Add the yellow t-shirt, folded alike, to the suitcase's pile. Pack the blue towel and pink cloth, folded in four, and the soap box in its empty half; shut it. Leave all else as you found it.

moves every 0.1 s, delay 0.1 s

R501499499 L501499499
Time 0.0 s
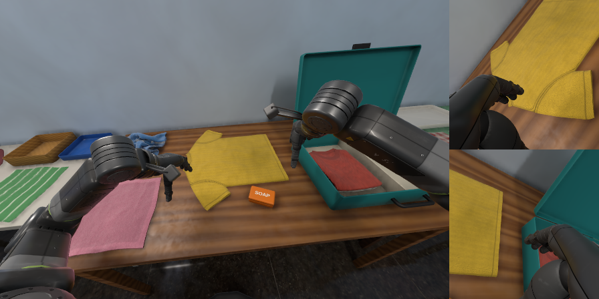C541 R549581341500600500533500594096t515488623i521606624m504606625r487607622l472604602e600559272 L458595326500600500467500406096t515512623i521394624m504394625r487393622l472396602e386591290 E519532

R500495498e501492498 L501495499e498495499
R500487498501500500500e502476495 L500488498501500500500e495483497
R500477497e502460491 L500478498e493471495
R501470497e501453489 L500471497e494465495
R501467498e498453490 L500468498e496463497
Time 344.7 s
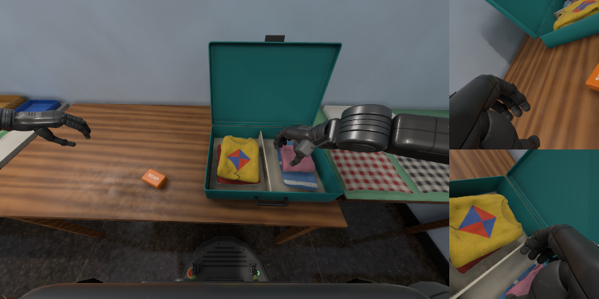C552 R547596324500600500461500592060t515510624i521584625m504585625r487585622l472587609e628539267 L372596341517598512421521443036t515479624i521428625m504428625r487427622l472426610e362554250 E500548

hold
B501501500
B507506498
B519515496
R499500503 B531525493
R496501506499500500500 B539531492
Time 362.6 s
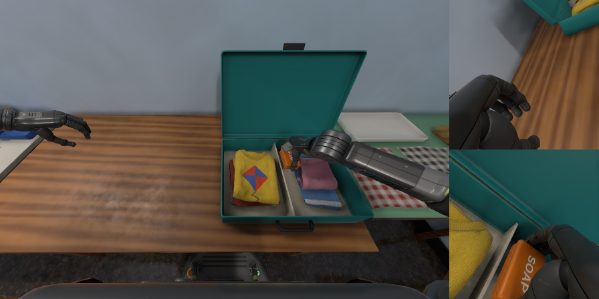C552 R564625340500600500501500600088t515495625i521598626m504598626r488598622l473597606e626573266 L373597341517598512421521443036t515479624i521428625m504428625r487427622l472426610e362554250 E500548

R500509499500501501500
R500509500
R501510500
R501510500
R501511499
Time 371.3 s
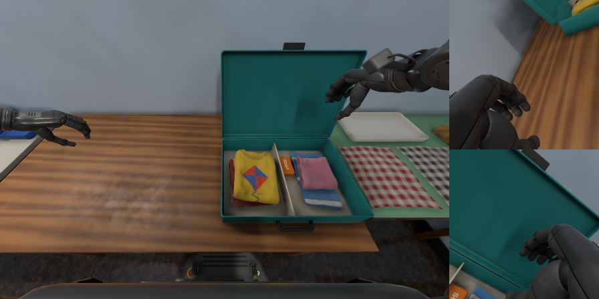C552 R576562342493599515501485599054t515513625i521581625m504582625r488582621l473584610e631554263 L373596341517598512421521443036t515479624i521428625m504428625r487427622l472426610e362554250 E500548

R494480508503500503500m500498500
R494480509502500503500t500501500i500499500m500498500r500498500
R494480509503500503500t500505500i500497500
R494480510503499503500t500502500i500498500m500499500l500499500
R494481510503499503500t500504500i500497500m500498500
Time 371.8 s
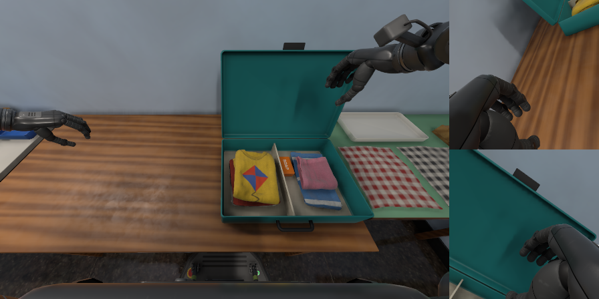C552 R573553346489598519501481598050t515515625i521579625m504580625r488580621l473583609e628553269 L373596341517598512421521443036t515479624i521428625m504428625r487427622l472426610e362554250 E500548

R494481511502499503500t500499500i501500500m500499500r500498500l500499500
R493481513502500504500t500499500i500499500m500499500l500499500
R492479515503500504500t500500499
R492479517503499504500t500501500i500499500m500498500r500499500l500498500
R492479518503499503500t500502500i500498500m500498500r500498500e489492517
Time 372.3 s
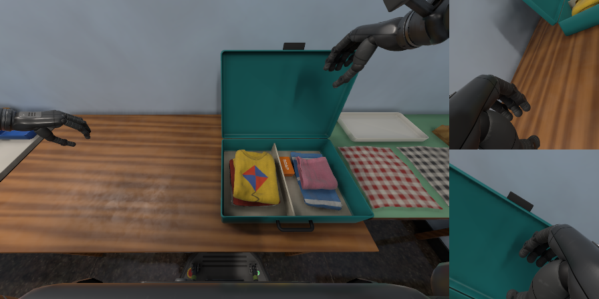C552 R569544353483596522501477597047t515516624i521578625m504578625r488578621l473581609e624551277 L373596341517598512421521443036t515479624i521428625m504428625r487427622l472426610e362554250 E500548

R492480520502499503500t500504500i500498500e489491516
R492481521502499503500t500502500i500498500m500498500
R492482522502499504500t500504500i500498500r500499500l500499500
R492484523502499504500t499500500r500498500
R493487523502499504500t500499500l500498500
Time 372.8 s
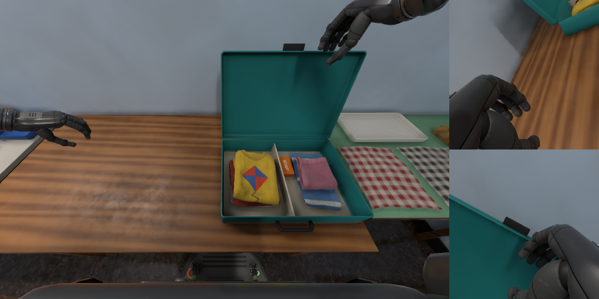C552 R564535363477594525500475597040t515520624i521575625m504575625r488576621l473579609e617547286 L373597341517598512421521443036t515479624i521428625m504428625r487427622l472426610e362554250 E500548

R493489523502499503500t500499500
R494493523501500503500m500499500
R495496522501500503500m500499500r500499500l500499500
R496498522t500505500i500497500m500499500
R497499521500500502500t500501500i500499500m500499500
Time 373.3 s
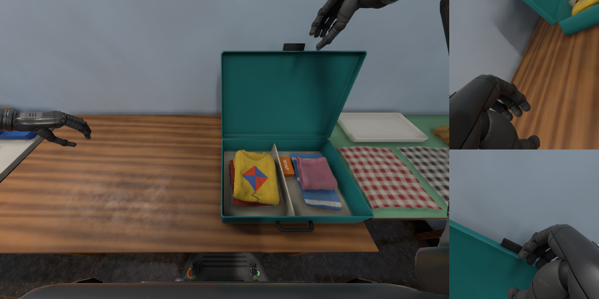C552 R561531375472592526501473596040t515519624i521574625m504574625r488575621l473577609e611546293 L373597341517598512421521443036t515479624i521428625m504428625r487427622l472426610e362554250 E500548

R497499521499500502500t500505500i500498500m500498500l500499500
R497499521499500502500t500499500i500501500m500499500
R497500520499500502500i500501500
R498500519499500502500i500500501r500499500l500499500
R499500518499500502500i500499500
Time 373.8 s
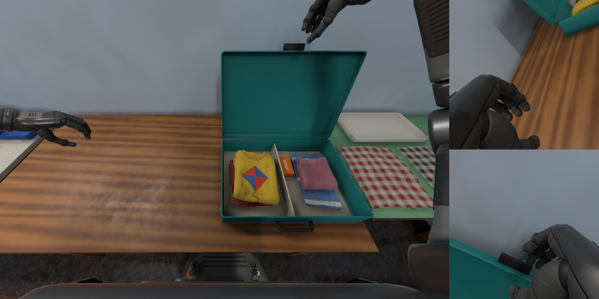C552 R558532386469592524501475597037t515521624i521574625m504573625r488574621l473576609e604544299 L373597341517598512421521443036t515479624i521428625m504428625r487427622l472426610e362554250 E500548

R499500518499500502500
R499501517498499501500
R499501516498499501500t500501500
R499501514
R500501513499500501500
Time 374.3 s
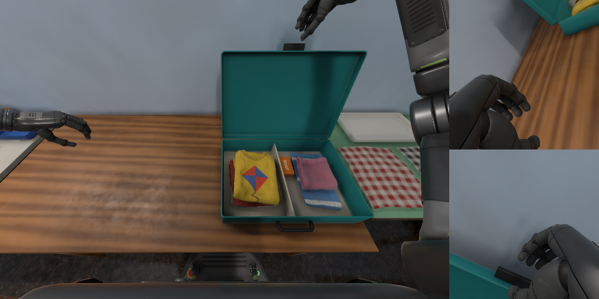C552 R557533395467592520500478598037t515521624i521572625m504573625r488573621l473575609e597542303 L373597341517598512421521443036t515479624i521428625m504428625r487427622l472426610e362554250 E500548

R500501511499500501500
R500501510498500501500
R500501505
hold
hold
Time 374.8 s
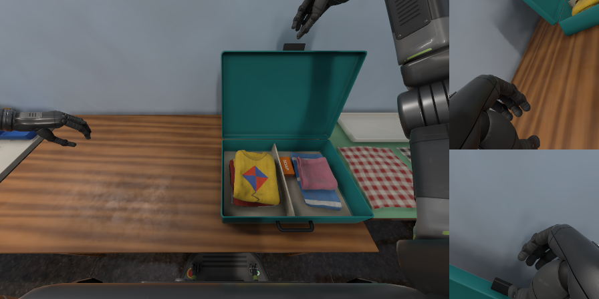C552 R557534399466592518500481598036t515521624i521572625m504573625r488573621l473575609e593540305 L373597341517598512421521443036t515479624i521428625m504428625r487427622l472426610e362554250 E500548

R502499499
hold
hold
R501500499499500500500t500503500i500499500m500499500r500499500l500499500
R500501499498500500500t501507499i500496500m500498500r500497500l500497500
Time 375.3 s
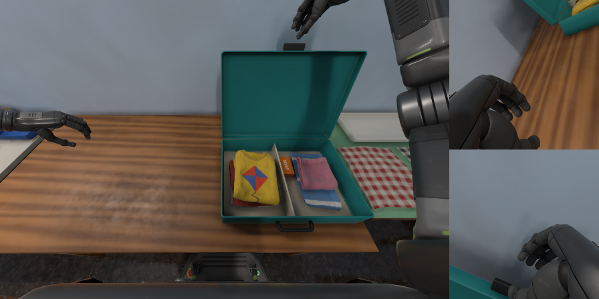C552 R557534399466592518501481598034t515523624i521572625m504572625r488573621l472575609e592540305 L373597341517598512421521443036t515479624i521428625m504428625r487427622l472426610e362554250 E500548

R500502499497500500500t500501500i500499500m500499500
R500504499496500500500t500505499i500497499m500498499r500497500l500497500
R500505498495500500500t500499500i500499500m500498500r500499500
R500506498494500500500t500502500i500498500m500499500r500498500l500498500
R500506498494500500500t500505499i500497500m500499500
